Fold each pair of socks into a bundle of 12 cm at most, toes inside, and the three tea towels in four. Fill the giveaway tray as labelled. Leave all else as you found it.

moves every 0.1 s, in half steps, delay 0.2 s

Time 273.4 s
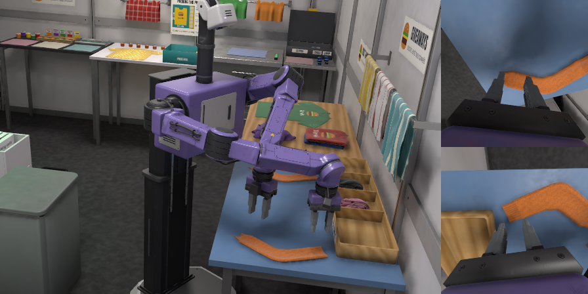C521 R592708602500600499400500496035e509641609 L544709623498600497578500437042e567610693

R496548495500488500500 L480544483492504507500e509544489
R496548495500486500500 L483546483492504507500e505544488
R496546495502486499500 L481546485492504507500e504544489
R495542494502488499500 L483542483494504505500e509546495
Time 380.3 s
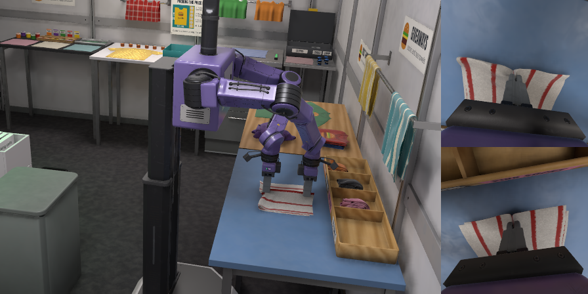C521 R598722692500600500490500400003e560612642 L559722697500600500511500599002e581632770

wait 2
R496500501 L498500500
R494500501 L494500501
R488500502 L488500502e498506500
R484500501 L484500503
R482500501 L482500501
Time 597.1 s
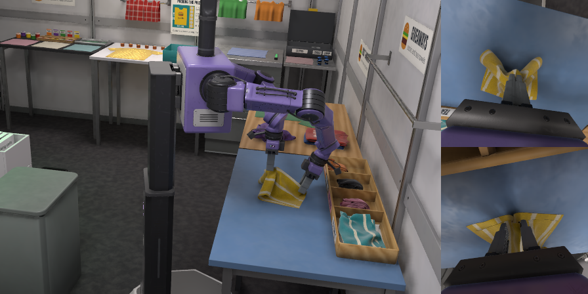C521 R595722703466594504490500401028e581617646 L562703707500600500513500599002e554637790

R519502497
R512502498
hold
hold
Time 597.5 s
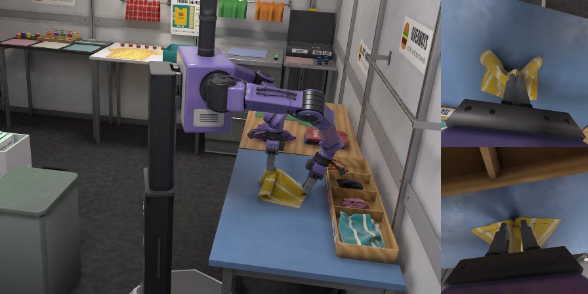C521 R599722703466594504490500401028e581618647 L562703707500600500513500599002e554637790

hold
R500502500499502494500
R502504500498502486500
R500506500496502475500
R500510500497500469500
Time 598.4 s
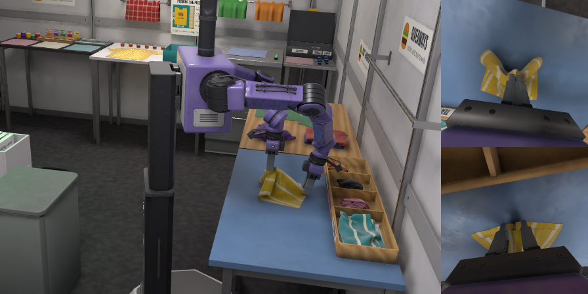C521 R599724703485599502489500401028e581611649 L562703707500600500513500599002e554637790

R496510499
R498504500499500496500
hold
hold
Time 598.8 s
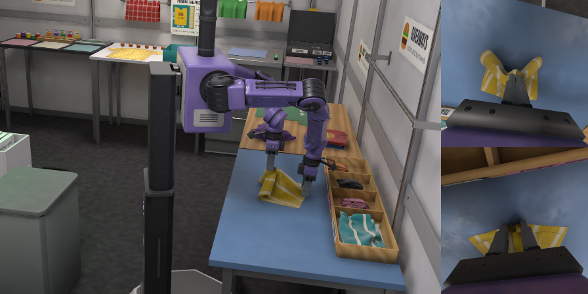C521 R599727703494600501489500401028e581610650 L562703707500600500513500599002e554637790

hold
hold
R500502500
R500504500
R500506500
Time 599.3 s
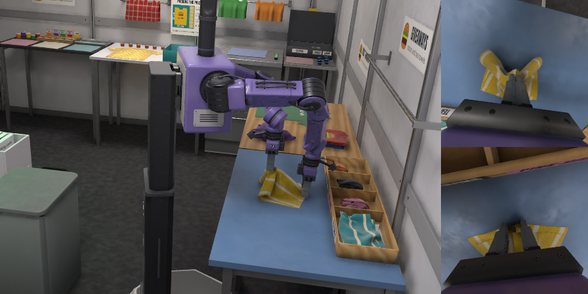C521 R599727703495600500489500401028e581609651 L562703707500600500513500599002e554638790

R500506500
R500506500
R500506500
hold
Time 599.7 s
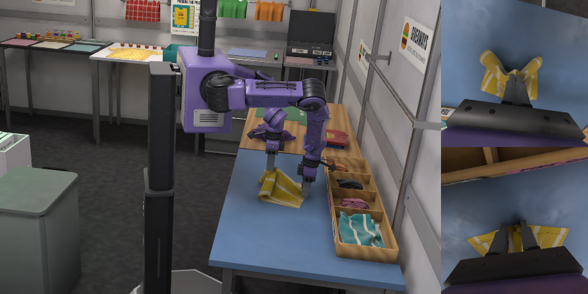C521 R599728703495600500489500401028e581610651 L562703707500600500513500599002e554637790

hold
hold
R500504500500500500494
hold
hold
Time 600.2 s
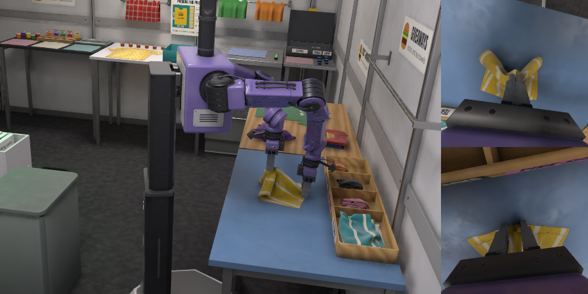C521 R599728703495600500489500401027e581610651 L562703707500600500513500599002e554638790

hold
R500504498500500500495
hold
hold
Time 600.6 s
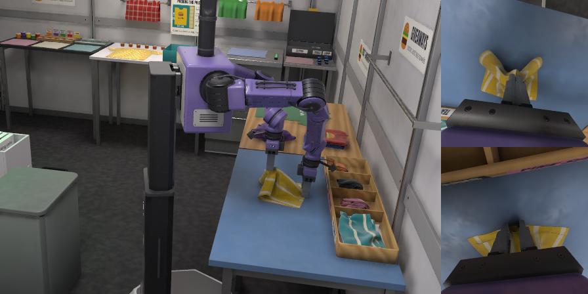C521 R599728703495600501489500401022e581610651 L562703707500600500513500599002e554638790

hold
R500506498500500500494
hold
hold
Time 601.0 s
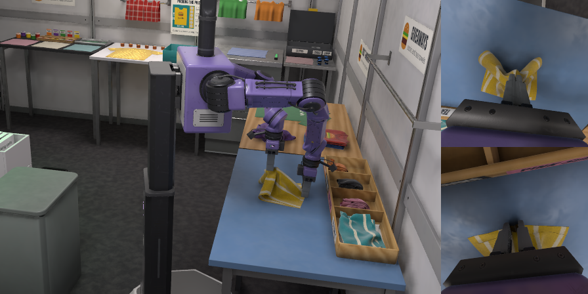C521 R599728703495600501489500401013e581610651 L562703707500600500513500599002e554638790

R498504500
R498504498498500500494
R500504498498500500494
R500506500
hold
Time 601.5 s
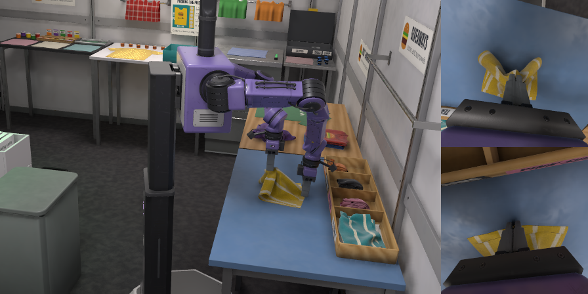C521 R599728703495600501489500401006e581610651 L562703707500600500513500599002e554638790

R500504500
hold
hold
hold
hold
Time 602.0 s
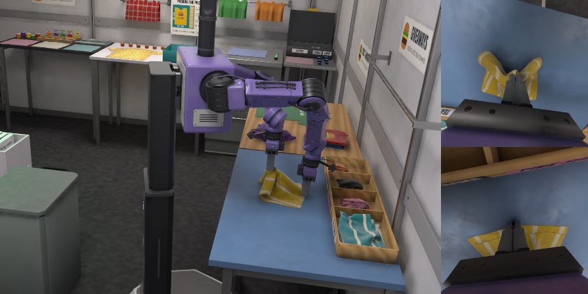C521 R599728703495600500489500401006e581610651 L562703707500600500513500599002e554638790

hold
hold
R500506500
hold
R500504500
hold
hold
hold
hold
hold
hold
R500506500
hold
R500504500
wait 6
R500506500
hold
R500504500
hold
hold
hold
hold
hold
R500506500
hold
R500504500
hold
hold
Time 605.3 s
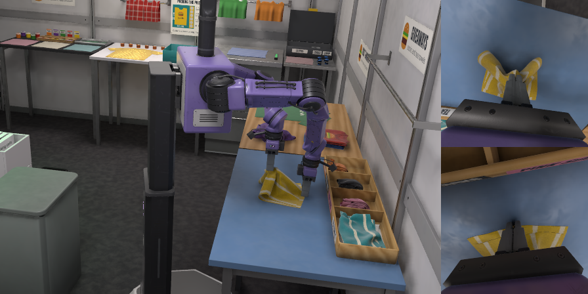C521 R599728703495600500489500401006e581610651 L562703707500600500513500599002e554638790

hold
hold
hold
hold
R500506500
hold
R500504500
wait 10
R502498500
R502494498
R506488499502500498500
R509482497501500496500
R509478497501500494500
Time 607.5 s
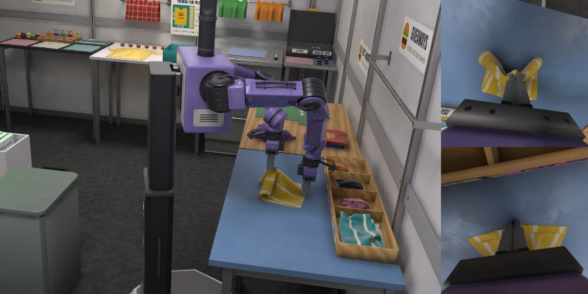C521 R599727703495600500489500401005e581609651 L562703707500600500513500599002e554638790

R506480499
R506484499501500496500
R504488501
hold
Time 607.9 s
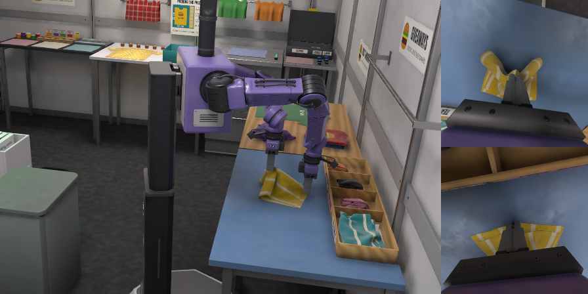C521 R600724703497600501489500401005e581606650 L562703707500600500513500599002e554637790

hold
hold
hold
hold
R500500500498500500497
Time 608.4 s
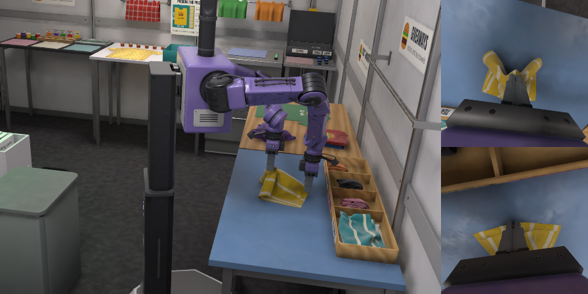C521 R601722703498600501489501401005e580605650 L562703707500600500513500599002e554637790

hold
hold
hold
hold
R504486499500500500504 L500496500
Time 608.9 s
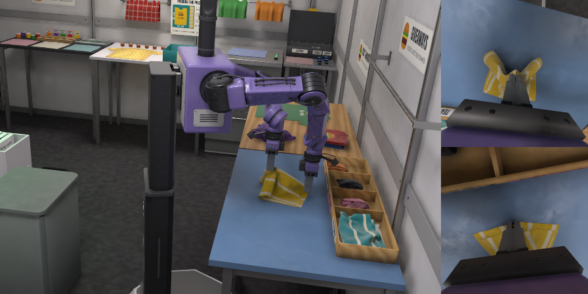C521 R601722703498600500489500401003e580605651 L562703707500600500513500599002e554637790

R508472499500500498500 L500492500
R510460500 L500484500
R508456499 L498480500500498500500
R509450497 L500476500
R509446497 L500474500
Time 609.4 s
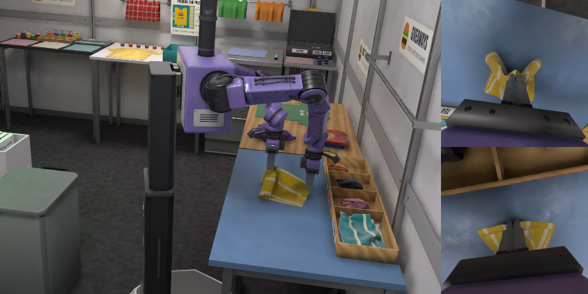C521 R602718703499600500489500401004e580602650 L562702707500600500513500599002e555637790

R509440497500500498500e489466478 L500470500e504486503
R506438499 L500466500e504484503
R506434499 L500462500500498500500e504482503
R506432501 L500458500
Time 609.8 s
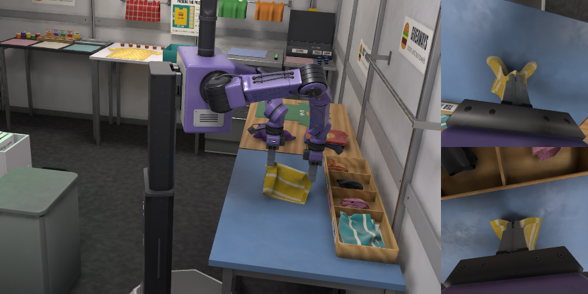C521 R604708702500600500489501401004e578594645 L562697707500600500512500599002e556633790

R504428501 L498456500
R504426501498500498500 L500454500
R502422500 L500452500e506470501
R502426498 L502452502e504476501
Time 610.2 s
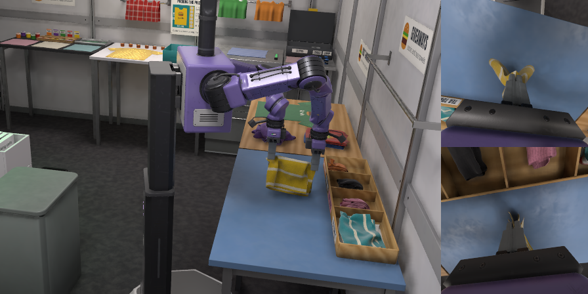C521 R605695702501600501489501401003e575587642 L562689707500600500511500599002e557628790

R509446497502506500500 L509464509502506500500e501484504
R514472498504514499500 L517482519504512501500e500486512
R521490497506518499500 L524494526506518501500e498494514
R523496498506520499500 L528496529506520499500
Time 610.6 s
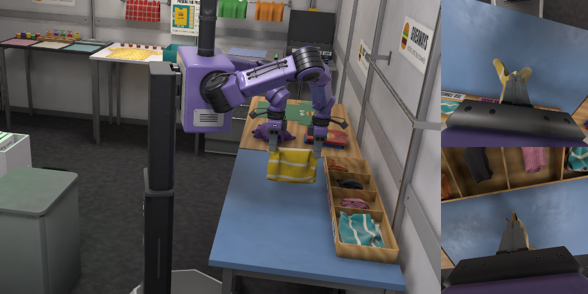C521 R605684702502600500488501401003e572582640 L562682707500600500512500599002e557625791

R523496498507520497500 L528496529506522499500
R520498499505522497500 L528496529507522497500
R519496497505522497500 L528496529507522497500
R518496499505520497500 L528496529507520497500
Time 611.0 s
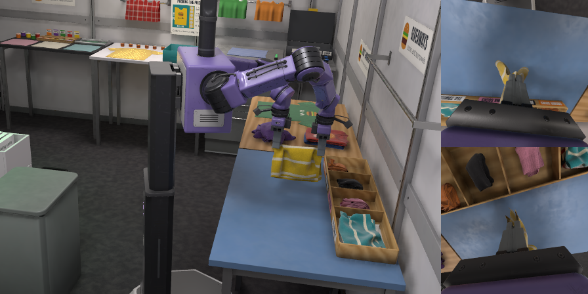C521 R609682702503600504477505403003e572582638 L567681712501600503524496597002e557624793

R518494499505520497500 L530496529506520499500e496504512
R518494499505520497500 L530496527506520499500e494510515
R518494499505522497500e499498496 L530496527507520497500e494508513
R516496499505520497500 L530496527505520497500
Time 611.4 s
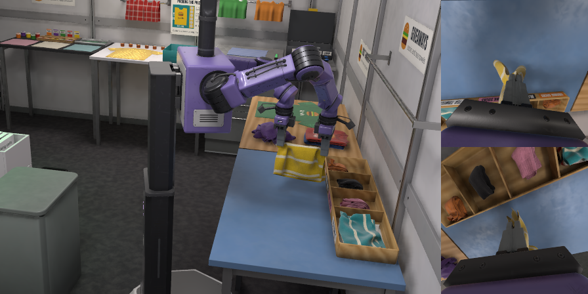C521 R613682701506600506463508407003e571581639 L573680718503600507538492592002e556624797

R514498498505520495500 L532498527505522497500
R516496499505520495500 L532496525505522497500
R516496501505522495500 L532496525507522497500
R514496500505522497500 L532496527507520495500
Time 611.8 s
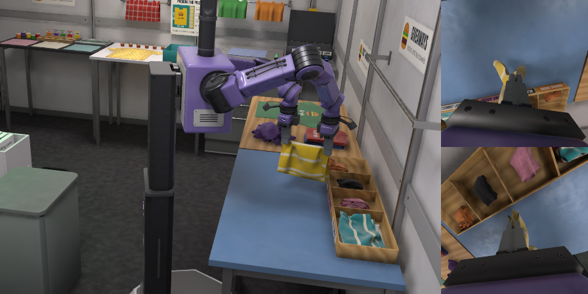C521 R616681701509599508452512413003e571580638 L578680723505599510549489586002e555624799

R514496500505520497500 L532496527505520495500e494508511
R514496500505520495500 L532494525505520495500e494508511
R514494502505520495500 L532496525505520497500e494510509
R512494502503520494500 L534496526505520497500e494506511
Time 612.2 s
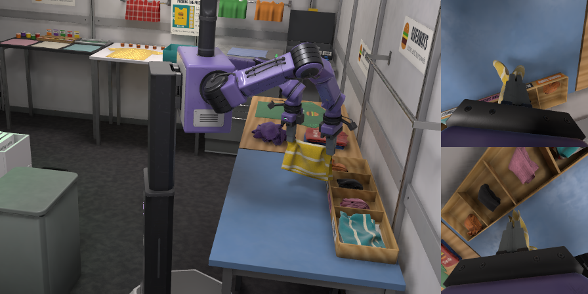C521 R618680701512599510442515420003e571579639 L583679727509599512558485580002e554624801

R512496502503520494500 L534496526505520497500e494508509
R512496500503520494500 L535494524505522495500e494508509
R512496502505522495500 L535496524505522495500e492512513
R512494502503520494500 L535496524505522495500
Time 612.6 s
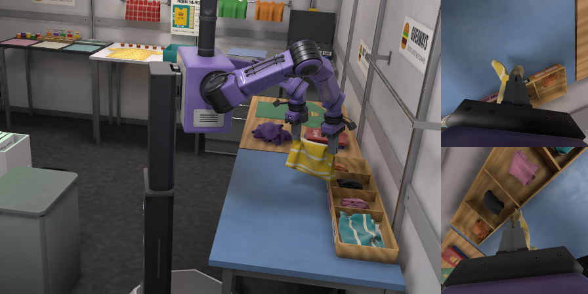C521 R621680701517598510433519428003e570578641 L589678732512598514567482571002e553626803

R512496504503520494500 L537496524503520494500
R512496504503520494500 L537496522503520494500
R512496504503522494500 L537496522503520494500
R512494504503520494500 L533496520503520494500
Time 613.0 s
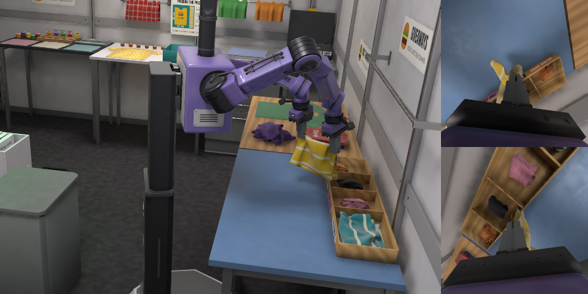C521 R623679702521597510425523437003e569575643 L596677736517598514576478561002e552628805

R508496503501514496500 L524496514503514496500e495512505
L511498508
R500500500500502500500
hold
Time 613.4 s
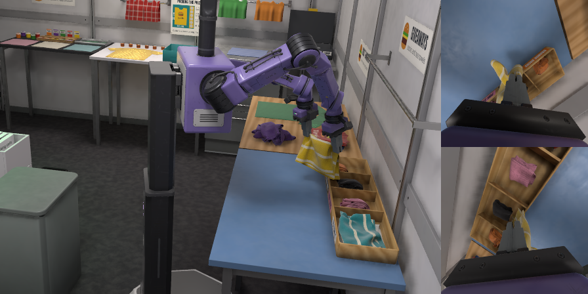C521 R625678703526596508419526447003e568574647 L602677740522597513582475551002e550630806

hold
hold
hold
hold
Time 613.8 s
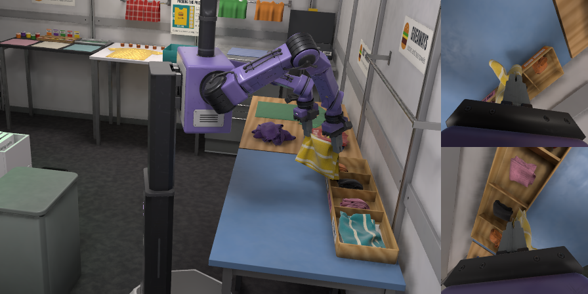C521 R625678703526596508419526448003e568574647 L602677740522597514582474551002e550630806

hold
hold
hold
hold
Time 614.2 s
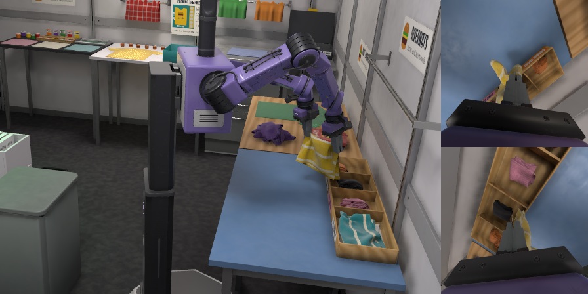C521 R625678703526596508419526448003e568574647 L602677740522597514582474551002e550630806

hold
B501500497
B503500489
B506500476
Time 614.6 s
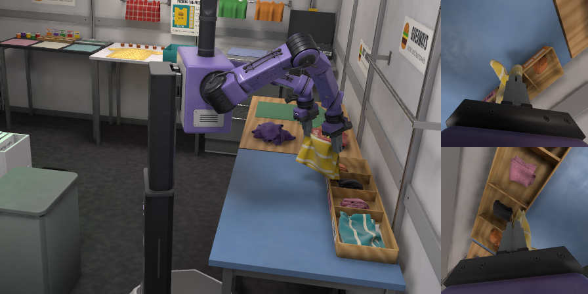C521 R625678702526596508419526448003e568574647 L602677740522597514582474551002e551630806

R501500496 L503502496 B509500463
B512499452
B515499442
R500500496 L500500496 B517499434
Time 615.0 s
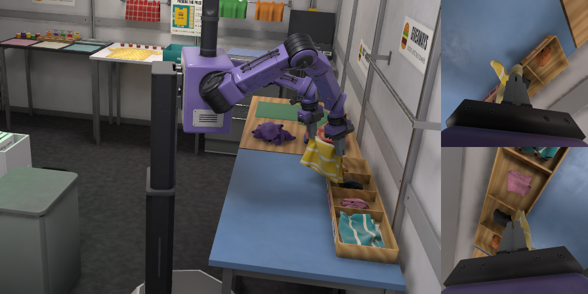C521 R627678689526596506414526456003e565573639 L608677728523597511587474543002e563630799

B519499428
R500500498 B520499424
B520498422
B520498421
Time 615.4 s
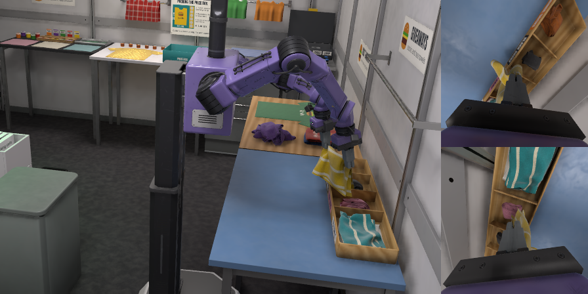C521 R628678663527596501408526472003e559573628 L616677705525597507593474527002e581630786

B520498424
B519499429
B517499435
B515499442
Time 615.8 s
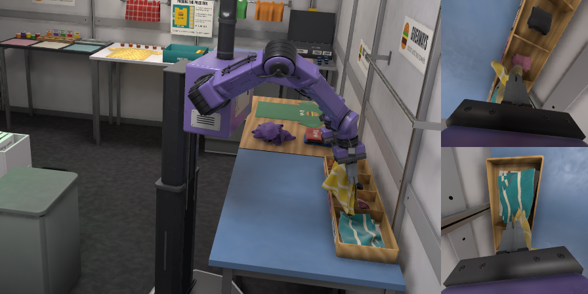C521 R621678628526596494404526496003e544574609 L620677671526597501597474502002e609630755

L499498503 B512499451
B509499463
R499498503 L499498503 B506499475
R500498504 B503500488
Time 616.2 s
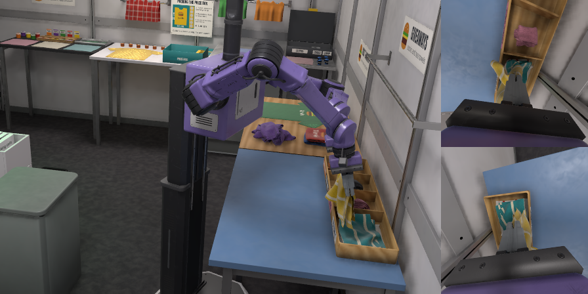C521 R613678608525596491404526510003e533574601 L618677652526597497596474488002e620630736

R501498506 L501498506
hold
hold
hold
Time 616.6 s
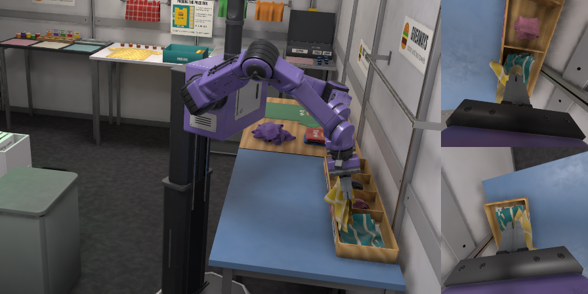C521 R611678606525596490404526512003e532574601 L618677650525597496596474486002e621629734

hold
hold
hold
hold
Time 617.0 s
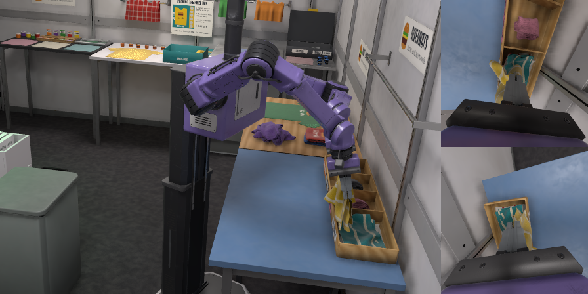C521 R611678606525596490404526512003e532573601 L618677650525597496596474486002e621629734

hold
hold
hold
hold
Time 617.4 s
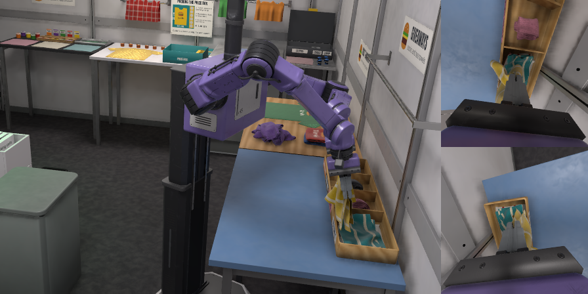C521 R611678606525596490404526512003e532573601 L618677650526597496596474486002e621629734

hold
hold
hold
hold
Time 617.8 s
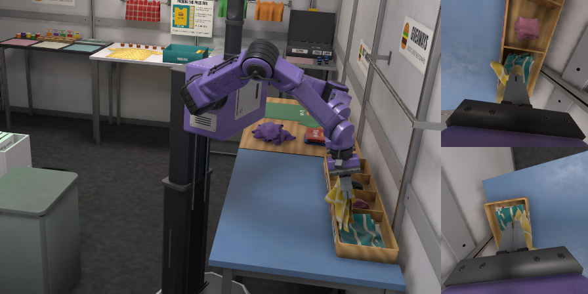C521 R611678606525596490404526512003e532573601 L618677650525597496596474486002e621629734

hold
hold
hold
hold
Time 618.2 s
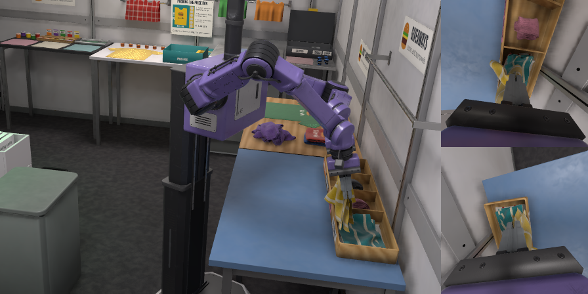C521 R611678606525596490404526512003e532573601 L618677650525597496596474486002e621629734

hold
hold
hold
hold
hold
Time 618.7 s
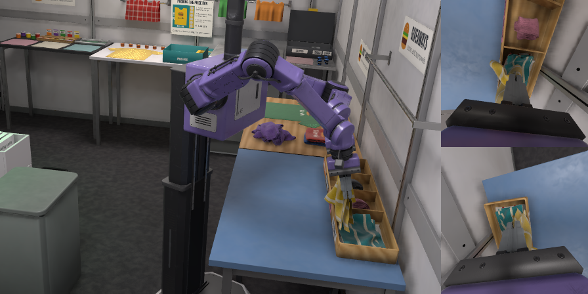C521 R611678606525596490404526512003e532573601 L618677650525597496596474486002e621629734

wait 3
Re494510487
Re491520473
R502500499499500498500 L503500501499500498500
R508500498500500496500e494512483 L509500499499500494500
R514500496498500489500e498506492 L518500499499500487500
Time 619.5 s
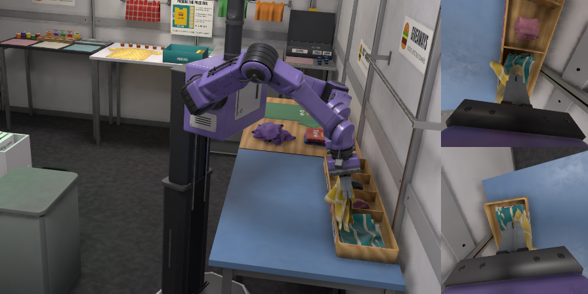C521 R611678606525596490404526512003e531576598 L618677650526597496596474486002e621629734

R523500495498500485500e500502500 L527500498498500480500
R531500493498498480500e504498507 L533500496497500476500
R534500491497498479500e508498509 L536502497496500474500
R536500490495498477500 L537502496496500474500
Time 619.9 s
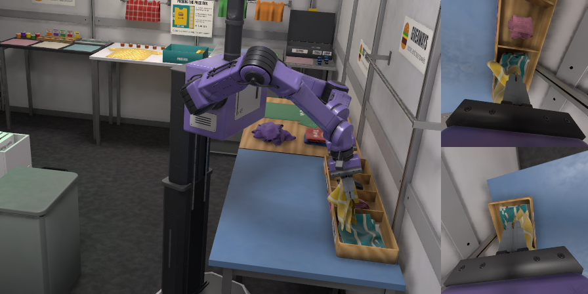C521 R615678606533594489407534512003e531577597 L622677649535593495592464487002e621630734

R534502491495500477500 L539502495496500474500
R537502492495498477500 L539502495496500474500
R537502492497498479500 L539502495495500473500
R539500491497498479500 L539502495495500473500e498510501
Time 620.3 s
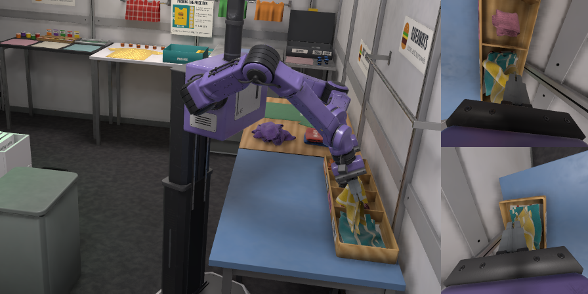C521 R621679604544589487411545510003e533576599 L628677649548588493587452487002e621630734

R540500490497500479500 L540502497496500474500e498514504
R541502491495498477500 L540504497496500474500
R541504491497498479500 L542504496496500474500
R544504492497498479500 L541504494495500473500
